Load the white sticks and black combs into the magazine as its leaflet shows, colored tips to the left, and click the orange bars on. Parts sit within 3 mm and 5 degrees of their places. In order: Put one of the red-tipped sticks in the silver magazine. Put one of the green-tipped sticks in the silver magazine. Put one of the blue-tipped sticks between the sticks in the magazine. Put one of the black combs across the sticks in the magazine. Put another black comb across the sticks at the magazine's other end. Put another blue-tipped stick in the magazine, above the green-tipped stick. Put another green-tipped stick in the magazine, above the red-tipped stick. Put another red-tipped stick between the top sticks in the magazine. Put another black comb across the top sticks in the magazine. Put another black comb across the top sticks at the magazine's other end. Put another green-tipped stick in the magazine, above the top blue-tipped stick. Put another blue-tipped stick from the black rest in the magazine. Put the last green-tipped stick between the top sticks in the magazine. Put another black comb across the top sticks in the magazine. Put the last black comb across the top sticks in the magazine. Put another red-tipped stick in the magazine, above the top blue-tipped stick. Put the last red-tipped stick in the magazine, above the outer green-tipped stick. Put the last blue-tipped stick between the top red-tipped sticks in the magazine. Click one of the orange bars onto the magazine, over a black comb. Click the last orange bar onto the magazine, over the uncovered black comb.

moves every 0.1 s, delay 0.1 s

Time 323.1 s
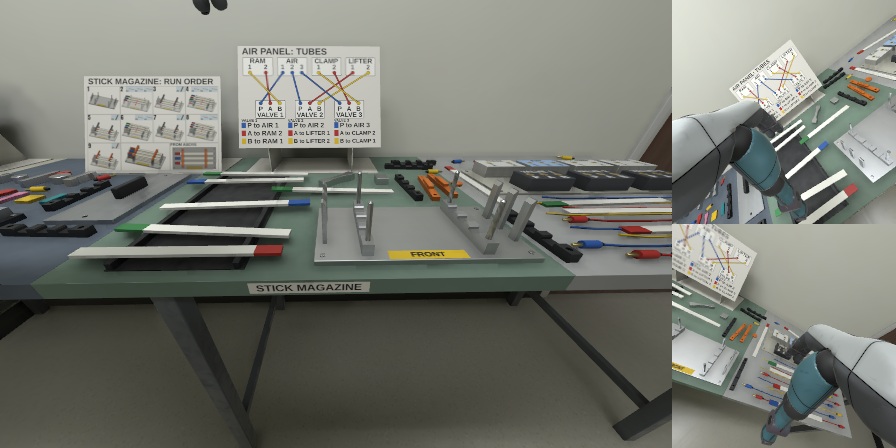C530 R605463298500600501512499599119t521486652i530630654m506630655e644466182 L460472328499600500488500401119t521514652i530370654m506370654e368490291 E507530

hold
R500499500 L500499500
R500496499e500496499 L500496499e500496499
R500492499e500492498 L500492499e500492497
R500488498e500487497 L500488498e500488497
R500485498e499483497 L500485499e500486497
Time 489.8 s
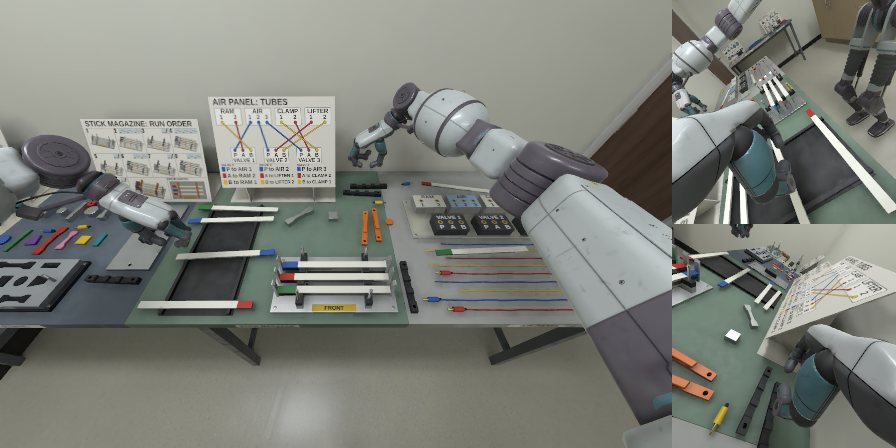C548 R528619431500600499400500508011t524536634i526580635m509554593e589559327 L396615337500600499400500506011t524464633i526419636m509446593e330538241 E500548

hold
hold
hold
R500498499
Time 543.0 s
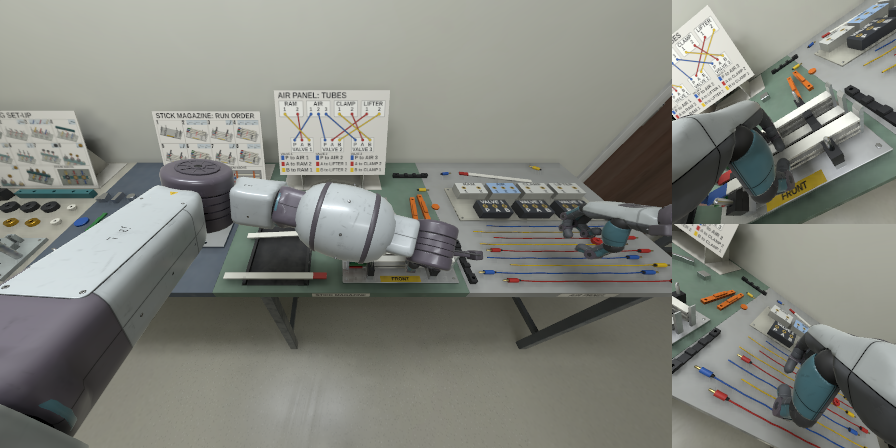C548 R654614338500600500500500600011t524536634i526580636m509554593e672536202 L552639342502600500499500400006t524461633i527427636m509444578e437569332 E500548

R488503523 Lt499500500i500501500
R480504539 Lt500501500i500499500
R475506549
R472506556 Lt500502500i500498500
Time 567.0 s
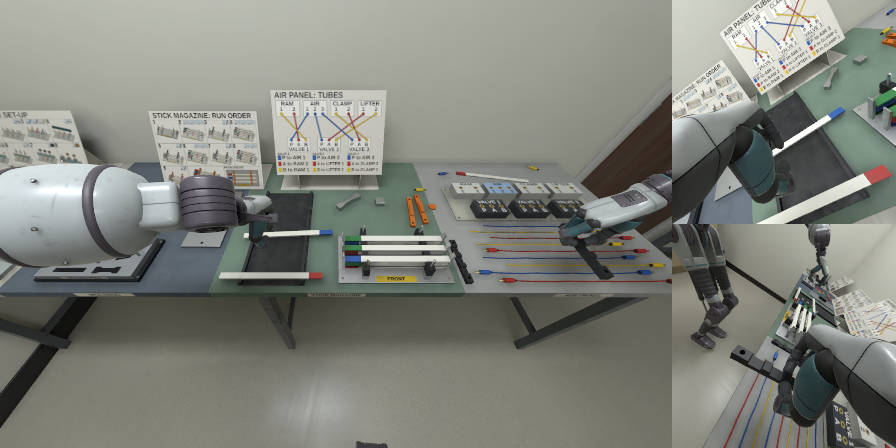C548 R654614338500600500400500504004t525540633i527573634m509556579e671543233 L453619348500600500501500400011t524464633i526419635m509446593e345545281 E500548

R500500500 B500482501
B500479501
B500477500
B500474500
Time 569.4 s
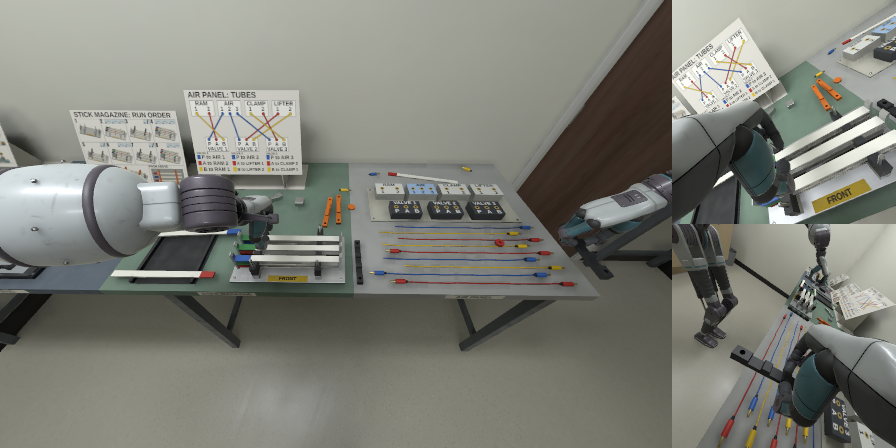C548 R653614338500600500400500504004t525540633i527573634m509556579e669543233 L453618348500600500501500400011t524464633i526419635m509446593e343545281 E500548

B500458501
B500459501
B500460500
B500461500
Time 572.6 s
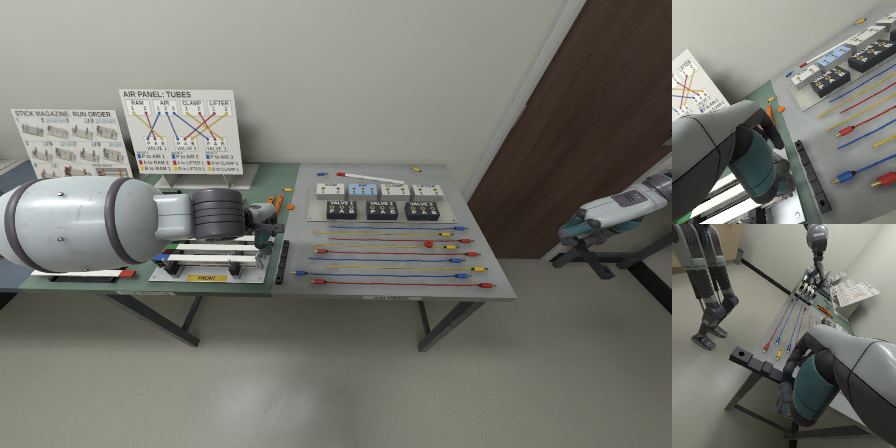C548 R653614338500600500400500504005t524540633i527574634m509556579e671543233 L455627348500600499500499400010t524463633i526421635m508446592e347549282 E500548

L505523501501501500500t500499500i500501500m500500501
L504516501501501500500m500500501
L502509500t500497499i500503499m500500499
Lt500501500i500500501m500499500
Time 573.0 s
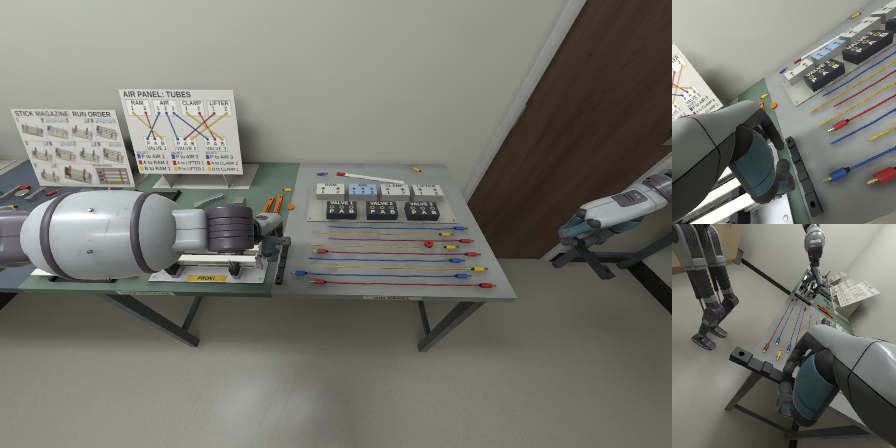C548 R653614338500600500400500504005t524540633i527574634m509556579e671543233 L457635349500600500499500400008t524462633i526422635m508446593e349553285 E500548

Lt500498500i500502499m500500499
Lt500500501i500499500m500500501
Li500499500
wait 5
L500499500
hold
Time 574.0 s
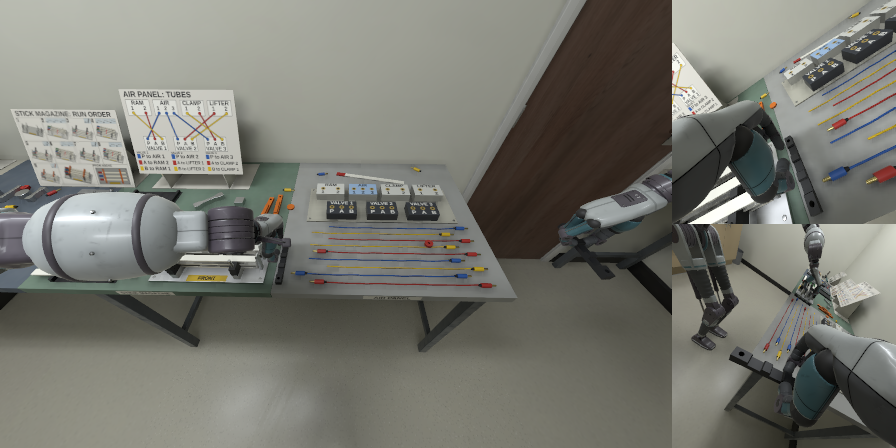C548 R653614338500600500400500504005t524540633i527574634m509556579e671543233 L457636349500600500498500400007t524461633i526422635m508446593e349553285 E500548

hold
hold
L500507500
L500514500
L500523499
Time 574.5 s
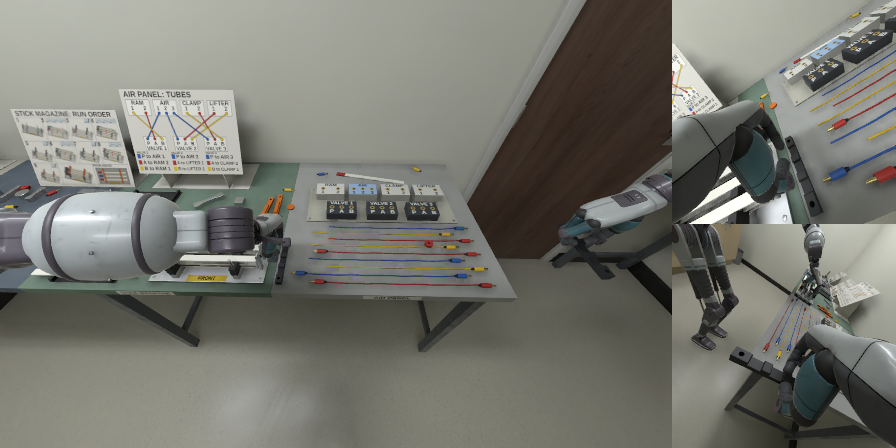C548 R653614338500600500400500504005t524540633i527574634m509556579e671543233 L457636349500600500498500400007t524461633i526422635m508446593e349553285 E500548

L500525500e503510502
L500525500e504509503
L500520501
L500515499
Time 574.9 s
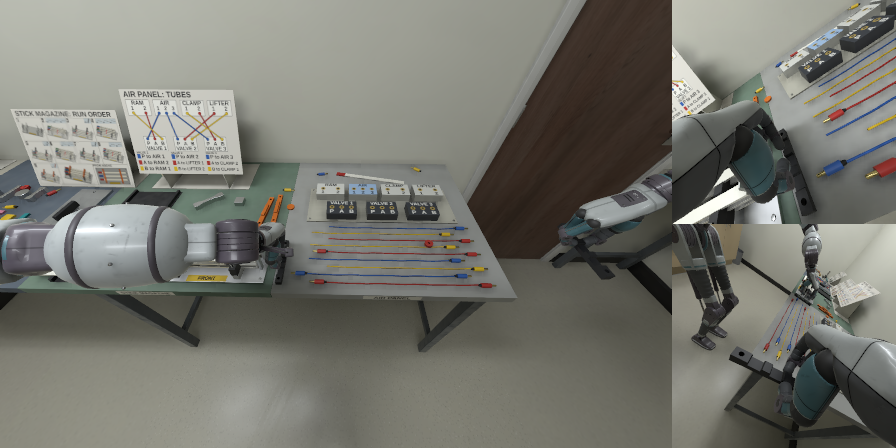C548 R653614338500600500400500504005t524540633i527574634m509556579e671543233 L457646349500600500498500400007t524461633i526422635m508446593e351558286 E500548

L500509499
L500504500
hold
hold
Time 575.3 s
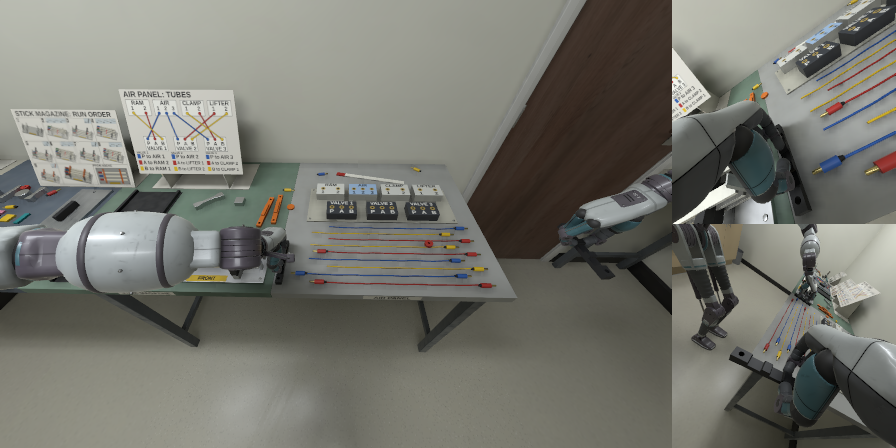C548 R653614338500600500400500504005t524540633i527574634m509556579e671543233 L457649349500600500498500400007t524461633i526422635m508446593e351560286 E500548

L500502502
L501502506
Rt502506498 L503502511
L504502515i499499502
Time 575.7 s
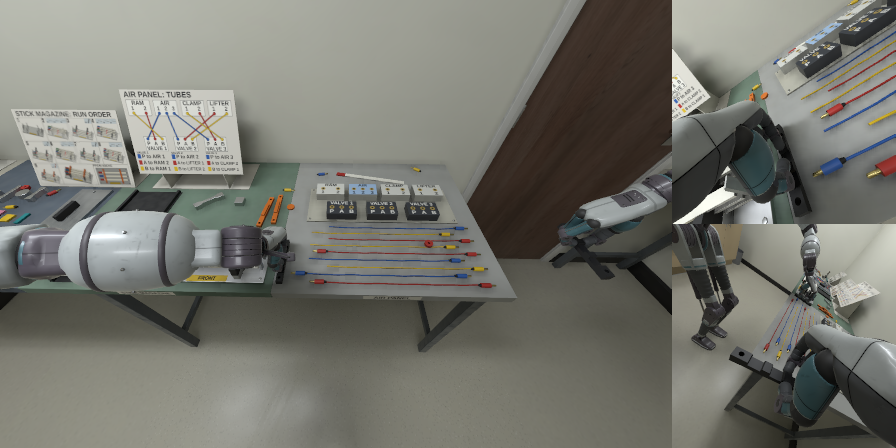C548 R653614338500600500400500504005t524540633i527574634m509556579e671543233 L457650350500600500498500400007t524461633i527423634m508446593e351560286 E500548

L504502518
L504502520i499498502e509498512
L505502520i499497502e509497513
L505502520i499496502
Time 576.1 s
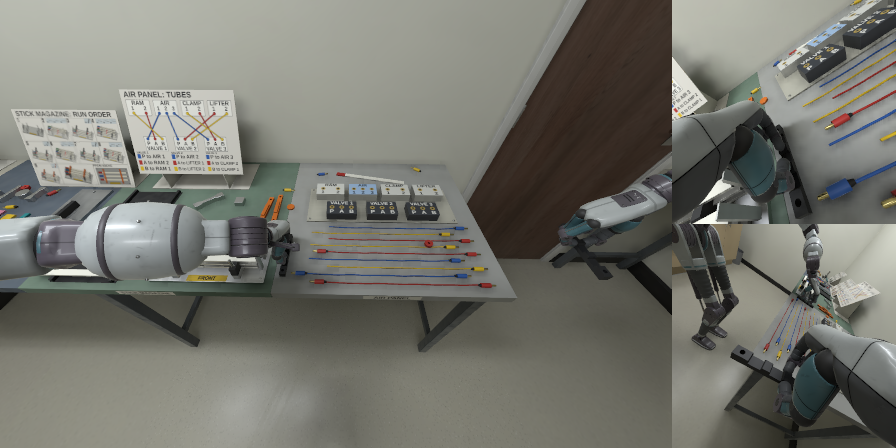C548 R653614338500600500400500504004t525540633i527574634m509556579e671543233 L459650357500600500498500400006t524461633i527424634m508446593e354560290 E500548

L505502520i499496502
L504502520
L504502520i499495503
L504502519
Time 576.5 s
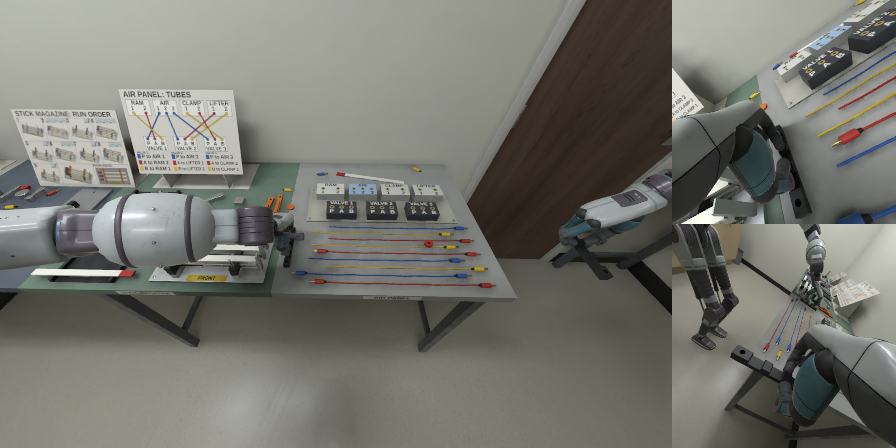C548 R653614338500600500400500504004t525540633i527574634m509556579e671543233 L461649365500600500498500400006t524461633i526424634m508446593e358559294 E500548

L504502515
L502503511
L501503506e504498505
Li499495503
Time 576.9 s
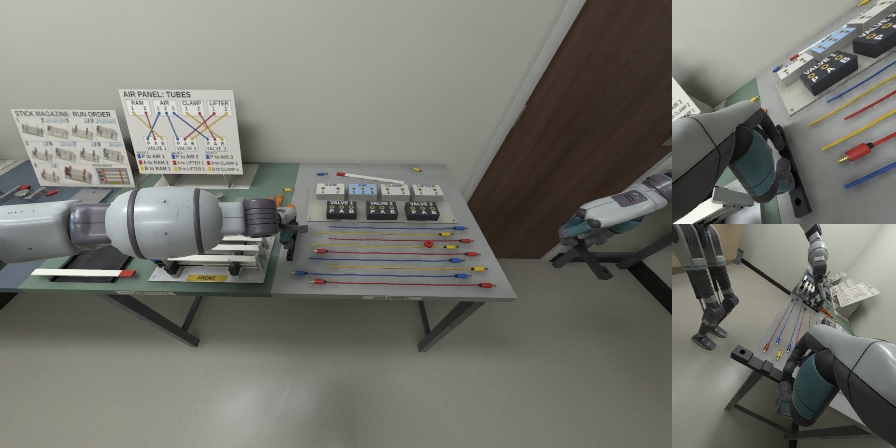C548 R653614338500600500400500504004t525540633i527574634m509556579e671543233 L462649370500600500498500400007t524461633i526423635m508446593e360560297 E500548

hold
hold
L500494501t500501500i499495503
L500484501t500504500i498491502
L500469501
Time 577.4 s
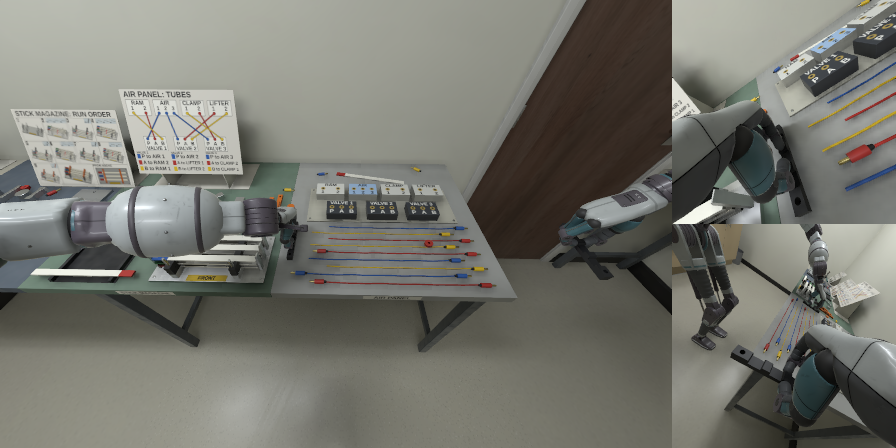C548 R653614338500600500400500504004t525540633i527574634m509556579e671543233 L463649370500600500498500400008t524462633i526420637m508446593e360559298 E500548

L500459500i500499498e496479499
L500455499500499500500i501503498e497476500
L500457500500496500500t500501500e498479501
L500469500499489500500e504488506
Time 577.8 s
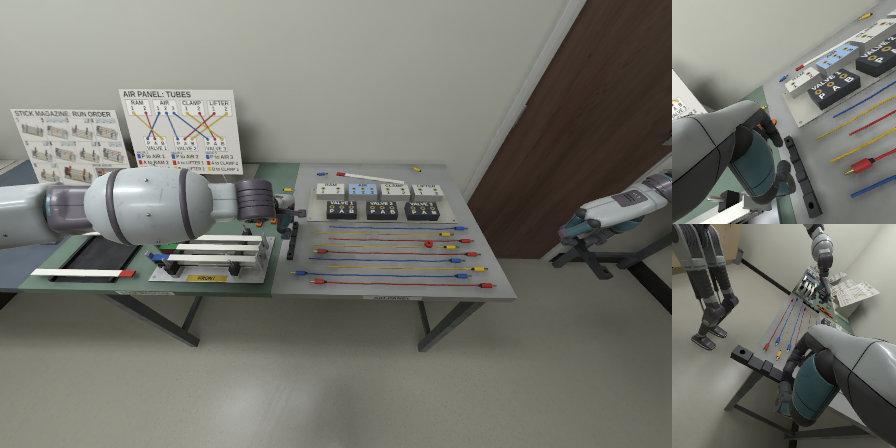C548 R653614338500600500400500504004t525540633i527574634m509556579e671543233 L462634371500600501499501400014t524465633i525416636m508446593e359552297 E500548

L500480502499482500500e511495512
L501493502499475500500e519502519
L502500502499471501500e524507523
L502504502499468501500
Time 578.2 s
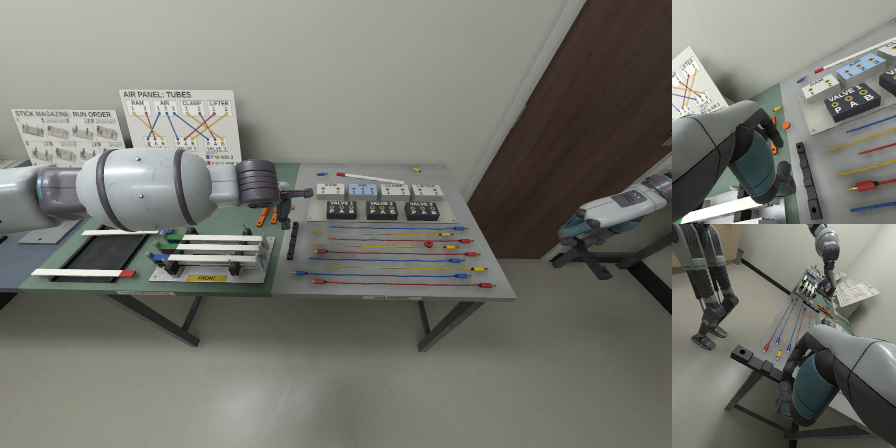C548 R653614338500600500400500504004t525540633i527574634m509556579e671543233 L462625371501600500521500402014t524466633i526417636m508446593e362549300 E500548

L501503502500467501500
L501503502500467501500e530510524
L501502502499467502500
L501500503499467502500e530508522
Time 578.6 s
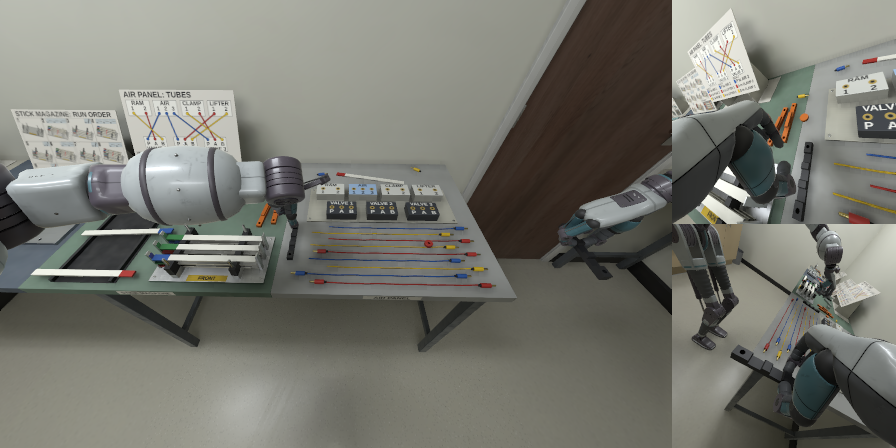C548 R653614338500600500400500504004t525540633i527574634m509556579e671543233 L463626372501600500561499421014t524466633i526417636m508446593e372554309 E500548

L502499502499467501500e531494523
L502497502500467501500e531477524
L502494502500467501500e531467523
L501495502499469501500e529469520
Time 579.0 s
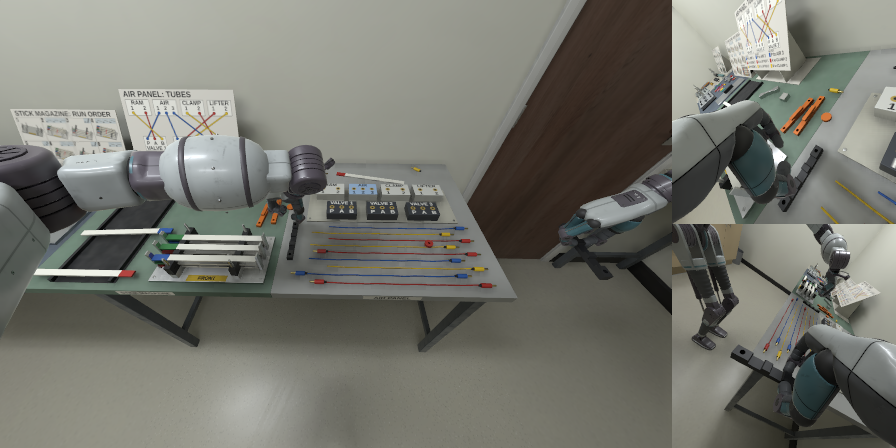C548 R653614338500600500400500504004t525540633i527574634m509556579e671543233 L463625372501600500590499456014t524466633i526417635m508446593e383551317 E500548

L500498502499472501500e525473516
L500508501499479501500e520482512
L500518501499486501500e519487510
L500529500499493501500e516495508
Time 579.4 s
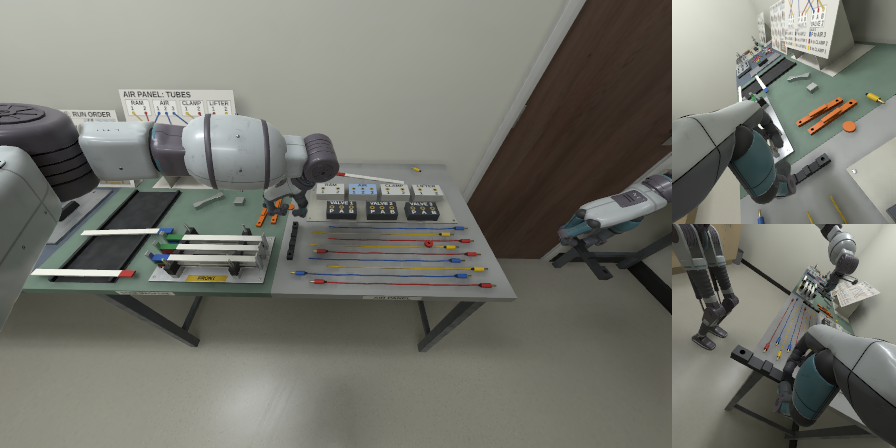C548 R653614338500600500400500504004t525540633i527574634m509556579e671543233 L463625373500600501600500492014t524466633i526417635m508446593e392541323 E500548

L500533501e511504505
L500530500e507511503
L500522500e503511501
L500511500500500499500e501506500
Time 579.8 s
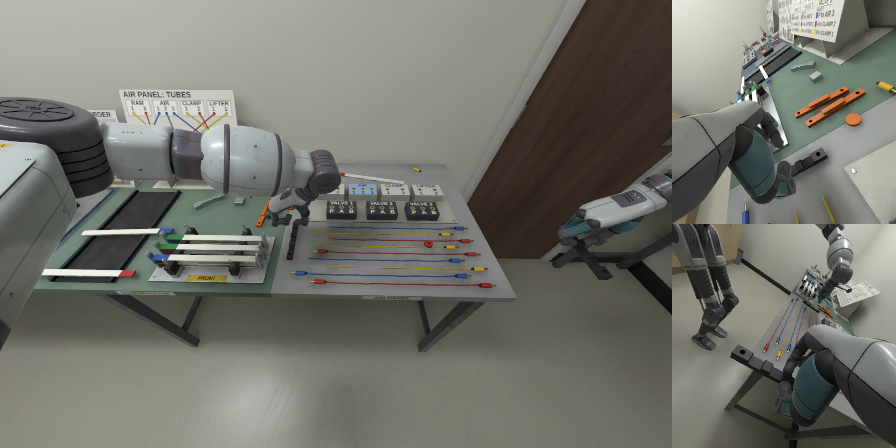C548 R653614338500600500400500504004t525540633i527574634m509556579e671543233 L463637373499600500600501498014t524466633i526417635m508446593e397542326 E500548

hold
L500500500
hold
hold
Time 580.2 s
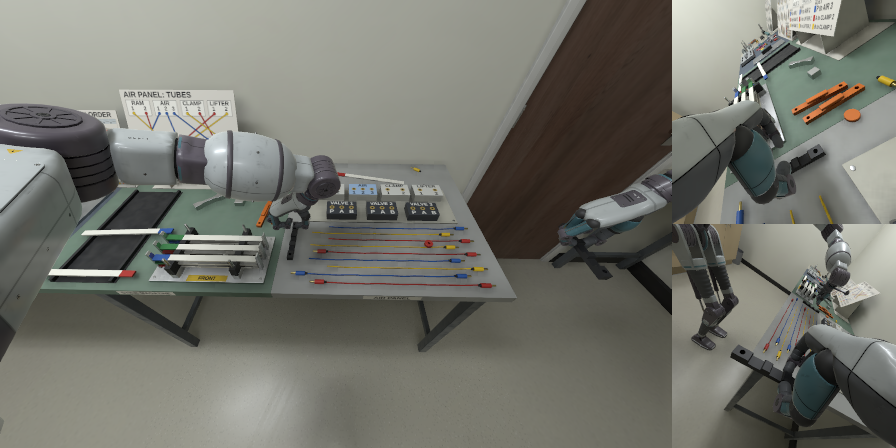C548 R653614338500600500400500504004t525540633i527574634m509556579e671543233 L463640373500600500600500498014t524466633i526417635m508446593e397544326 E500548

hold
hold
L500505500
Rt500505498 L500511501
L500519501
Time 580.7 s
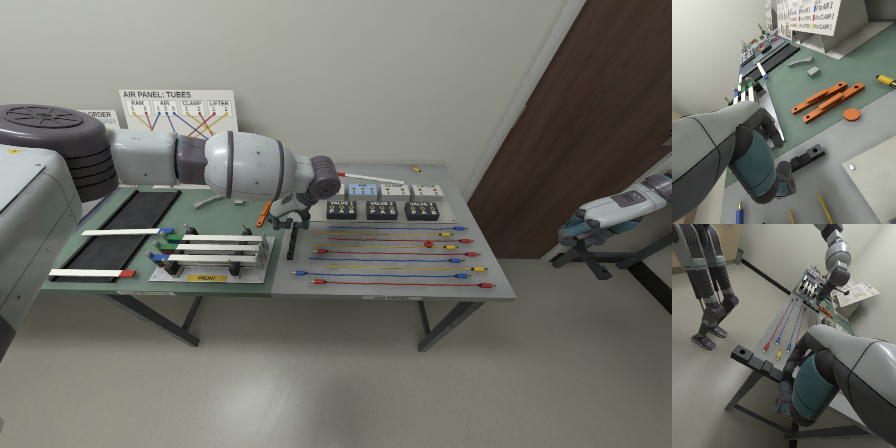C548 R653614338500600500400500504004t525540633i527574634m509556579e671543233 L463640373500600500600500498014t524466633i526417635m508446593e397544326 E500548

L500521502
L500522501500501500500
L500520500e505508502
L500516500
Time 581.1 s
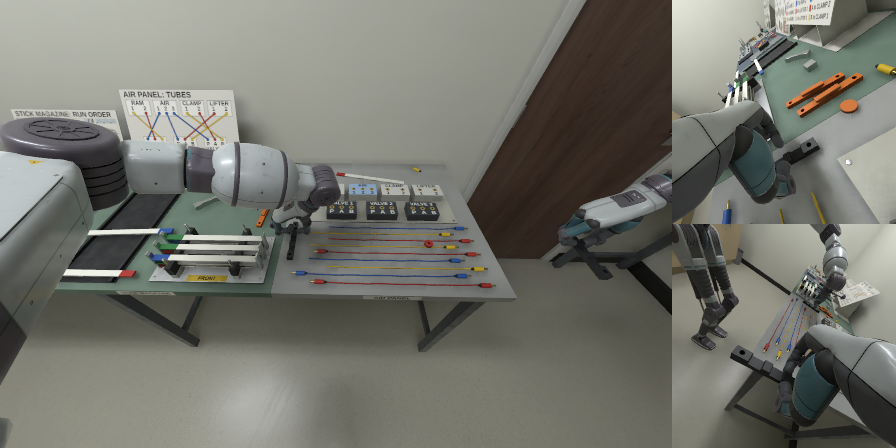C548 R653614338500600500400500504004t525540633i527574634m509556579e671543233 L463648374500600500600500498014t524466633i526417635m508446593e399549326 E500548

L501512500
L500508500
L500507500
hold
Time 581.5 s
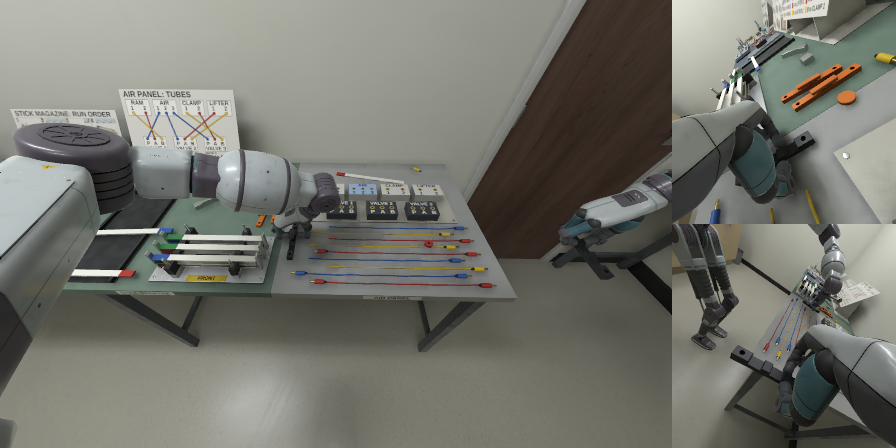C548 R653614338500600500400500504004t525540633i527574634m509556579e671543233 L463653374500600500600500497014t524466633i526418635m508446593e400551327 E500548

L500504500500500500500
Li500500501
Lt500497499i500502500m500500497
Lt500495498i500504499m500501496
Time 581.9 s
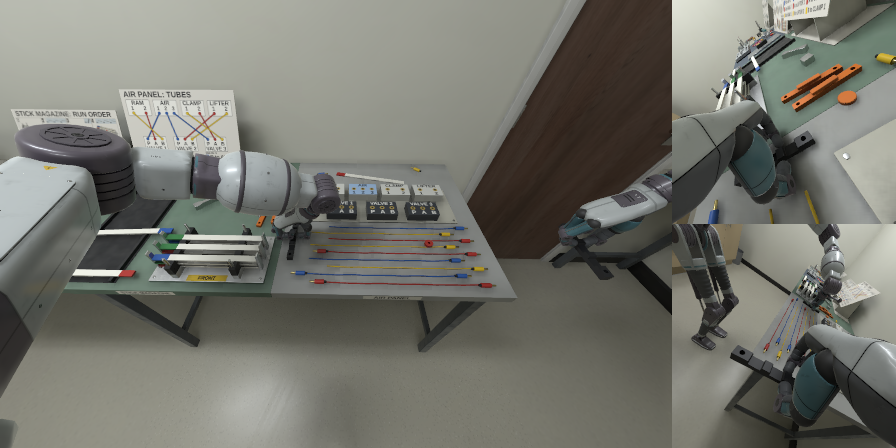C548 R653614338500600500400500504004t525540633i527574634m509556579e671543233 L463653374499600501600501497013t524466633i526418634m508446593e400551327 E500548

Lt501494498i501505499m500500496
Li501504500m500500496
Lt500497499i500503500m500500496
Lt500497500i500503500m500500496
